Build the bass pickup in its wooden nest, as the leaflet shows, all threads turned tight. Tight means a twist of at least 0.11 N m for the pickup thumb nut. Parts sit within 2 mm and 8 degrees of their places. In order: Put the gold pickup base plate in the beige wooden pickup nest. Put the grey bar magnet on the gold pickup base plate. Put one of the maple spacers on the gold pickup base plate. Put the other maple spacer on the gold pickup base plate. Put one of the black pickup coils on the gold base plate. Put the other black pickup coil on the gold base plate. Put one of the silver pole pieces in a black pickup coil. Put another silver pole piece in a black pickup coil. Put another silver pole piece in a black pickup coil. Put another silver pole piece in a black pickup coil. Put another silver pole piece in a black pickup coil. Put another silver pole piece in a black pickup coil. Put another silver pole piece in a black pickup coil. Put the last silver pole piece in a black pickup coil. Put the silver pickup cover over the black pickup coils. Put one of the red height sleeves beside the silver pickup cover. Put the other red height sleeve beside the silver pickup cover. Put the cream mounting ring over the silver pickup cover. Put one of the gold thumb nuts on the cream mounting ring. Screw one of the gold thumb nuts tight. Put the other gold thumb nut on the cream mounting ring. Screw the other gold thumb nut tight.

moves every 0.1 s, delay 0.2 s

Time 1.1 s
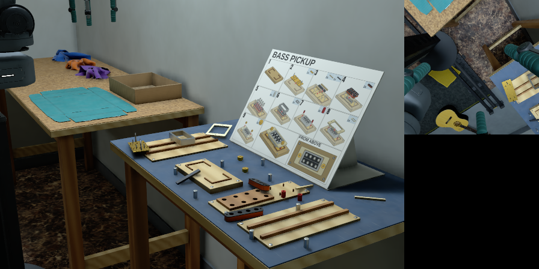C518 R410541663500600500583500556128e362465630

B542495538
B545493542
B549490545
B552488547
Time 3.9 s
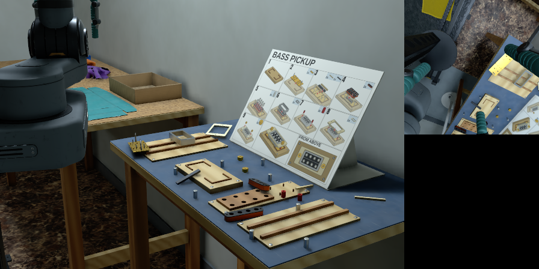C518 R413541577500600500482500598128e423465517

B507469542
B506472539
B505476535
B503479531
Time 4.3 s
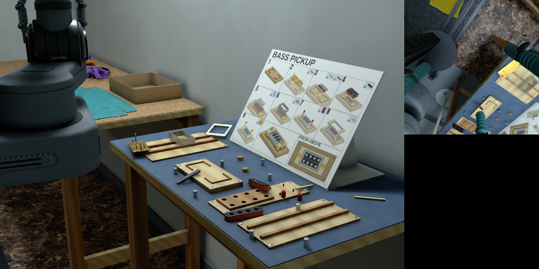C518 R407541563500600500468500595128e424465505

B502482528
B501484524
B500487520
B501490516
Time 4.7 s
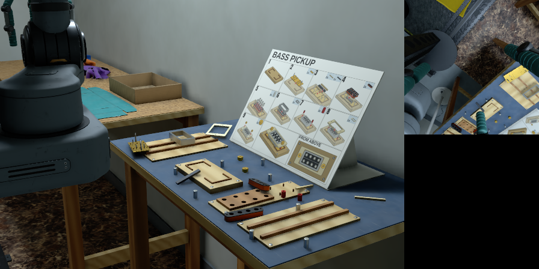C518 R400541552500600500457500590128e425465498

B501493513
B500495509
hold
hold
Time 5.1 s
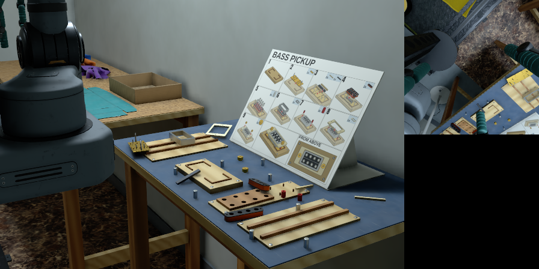C518 R398541547500600500453500588128e424465494

hold
hold
R500505500e500505500
R500512499e500513500
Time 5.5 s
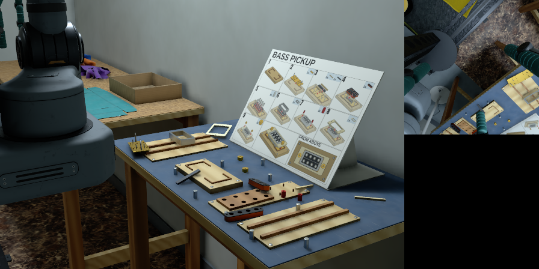C518 R397541546500600500452500588128e424465494

R500520500e500519500
R500525501e500521500
R500527500e500521500
R500522500e500520500
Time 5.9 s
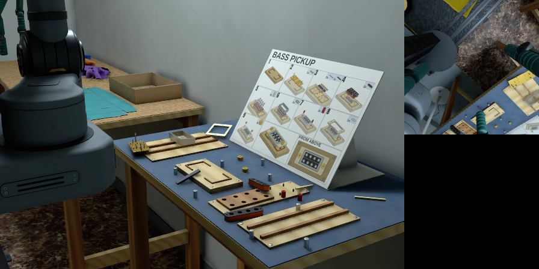C518 R397547546500600500452500588128e424469494

R500519500e500520500
R500519500e500520500
R500516500e500520499
R500508500e500515499
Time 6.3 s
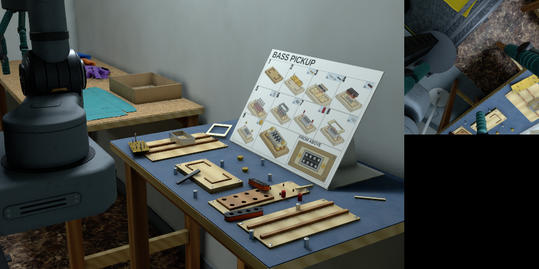C518 R397557546500600500452500588128e424478494

hold
hold
hold
hold
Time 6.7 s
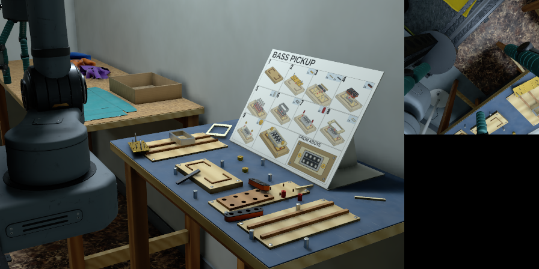C518 R397561546500600500452500588128e424485494

R505505506500501500460
R511510514499501500460
R518516524499502499460
R523521532499504499460
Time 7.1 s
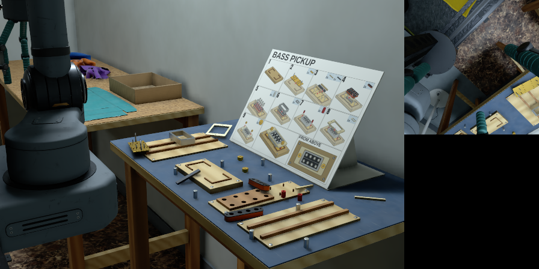C518 R398562547500600500452500588128e424484495

R527525535499504499460
R529526537499504499460
R530525538499504499460
R529525539499504499460
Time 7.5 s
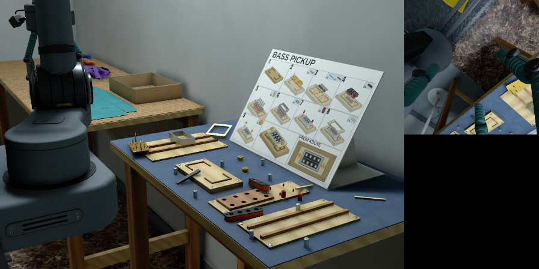C518 R407571560501600497457503590100e425486507

R529526539500504499460
R529526539500504499460
R529526538500504498460
R529526539500504498460
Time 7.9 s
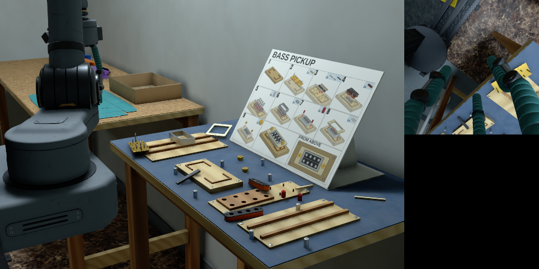C518 R420582576502600494462507592064e428492525

R529525539500504499468
R530525539500504499500
R529525538500504498500
R527525536500504498500
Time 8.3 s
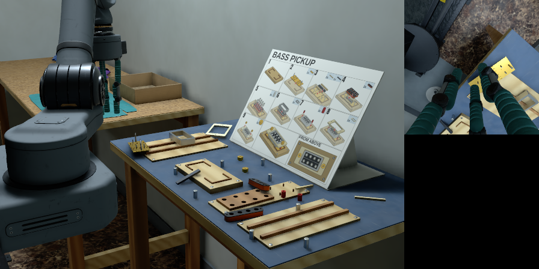C518 R433593593504600491468510594028e433504542

R521524529500503499500
R514523520500502499500
R506519510
R501514504
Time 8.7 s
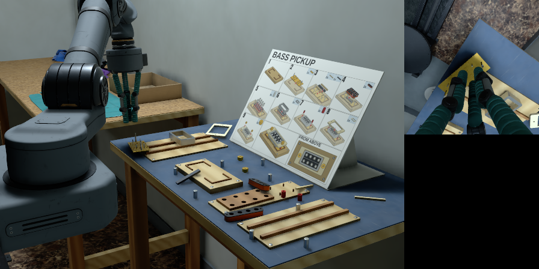C518 R445605607505599489474512596014e439523557

R499507502
R500502501501500500500
hold
hold
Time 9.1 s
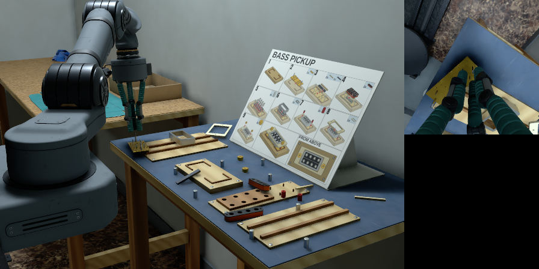C518 R446611609506599489475512596014e439529559

hold
hold
R500504501
R500509501500501501500
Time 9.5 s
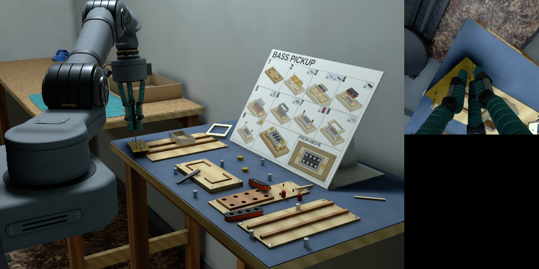C518 R446611610506599489475512596014e439529559

R500512500
R501513499
R500512499
R500510499
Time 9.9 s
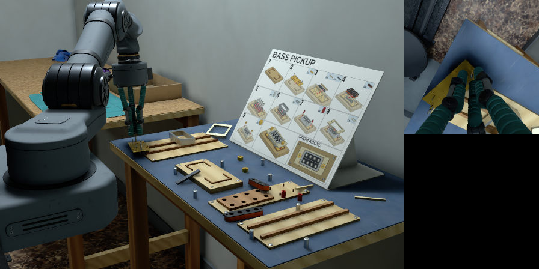C518 R446615610505599489475512596014e440530560

hold
hold
hold
R500500500500500500486
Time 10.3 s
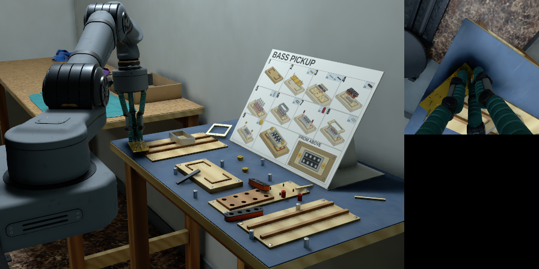C518 R446618609505599489475512596014e440531560

hold
hold
hold
hold
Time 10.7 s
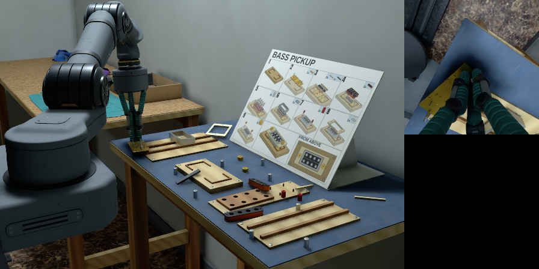C518 R446618609505599489475512596007e440531560

hold
hold
hold
R500499500
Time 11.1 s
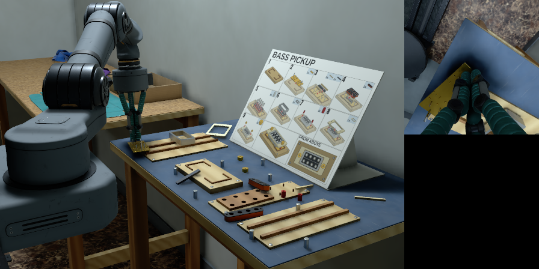C518 R446618609505599489475512596003e440531560

R500492500
R502483499
R508477491501498500500
R517475481501497500500
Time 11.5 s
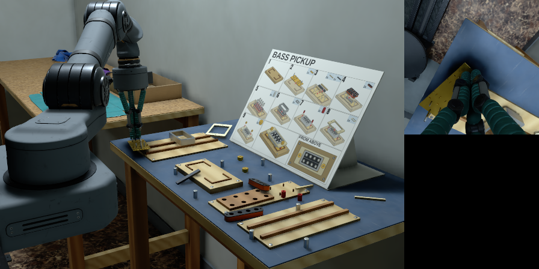C518 R446616609504599489475511596003e440530560

R526483470502496500500
R532493463502495500500
R533499461502495500500
R533500460502495499500
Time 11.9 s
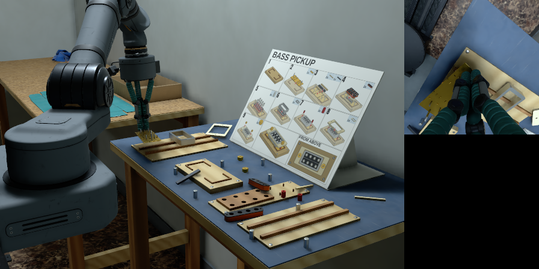C518 R453608602505600493471508595003e444516552

R534499460502495499500
R534499460502494499500
R534499460502494500500
R534499461502495500500
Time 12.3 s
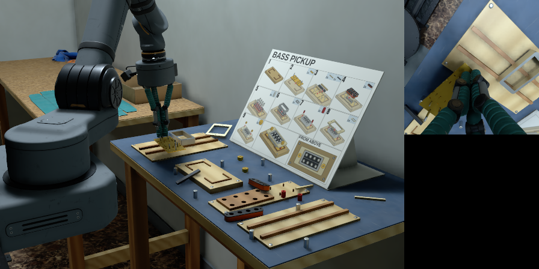C518 R470607583507600500463503593003e453502537

R533499462502495499500
R532500463502495499500
R527500468502496499500
R522501475501497499500
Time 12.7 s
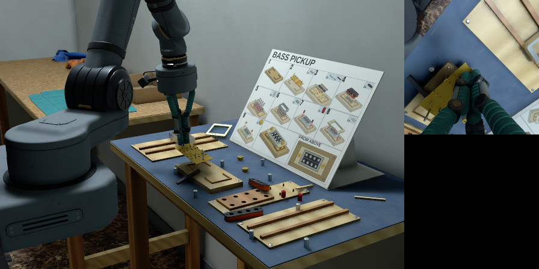C518 R485607566507600506455498589003e461494523

R513505486500498499500
R504509495
R500507499
hold
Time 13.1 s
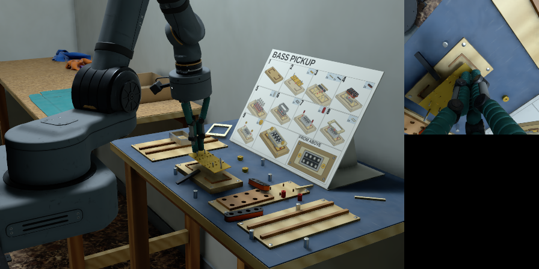C518 R492608557508599508451497587003e467492515

hold
hold
R501502501
R501504501500500501500
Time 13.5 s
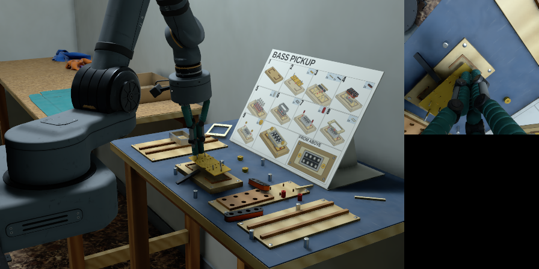C518 R493610557508599508451497587003e468493517

R501505500501501501500
R500505500
R499505499
R499504499
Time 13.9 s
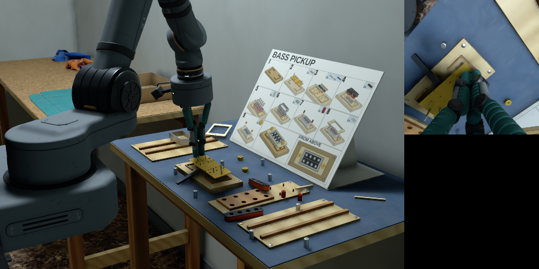C518 R493612557507599508452496587003e469493517

R499503499499501500500
R499502498499502500500
R498502498498502499500
R499502499498501499500
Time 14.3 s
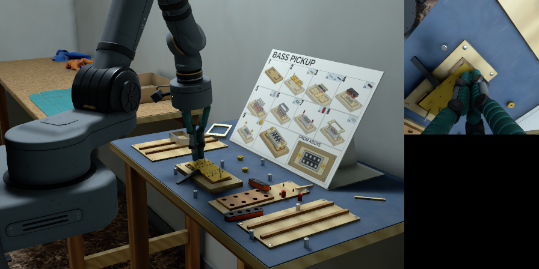C518 R493614557507599508453496588003e469494518

R499502500498500499500
R499502500498500499500
R499501500498500500500
hold
